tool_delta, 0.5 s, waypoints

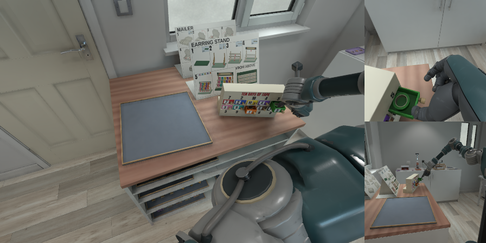R 455 472 512, -2 83 55, 99 8 -9, 34, tips 15 13 124, 15 81 125, 6 43 74, -10 40 66, -21 39 60. Base. Head -50 48. Camera 1421, 0 74 67, 100 0 0

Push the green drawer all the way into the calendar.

R517505508506481514501t500499500i500501500m500500500r500500500l500500500 B500500500
